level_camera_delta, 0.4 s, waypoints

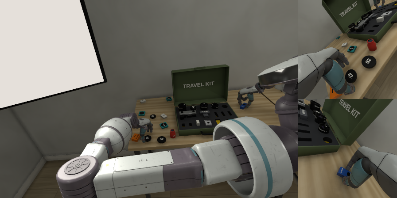R 635 771 1065, -1 100 0, -62 -1 78, 14, tips 21 32 153, 24 79 155, 8 54 93. L -119 757 818, 1 100 3, -39 3 -92, 77, tips 22 -10 153, 34 -107 155, 9 -107 155. Base. Camera 1601, -7 51 86, 99 14 0

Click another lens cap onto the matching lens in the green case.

R500496500500500500486t501517495i502482494m500499496 L500500500500500500501t500500500i500500500m500500500 B500500500
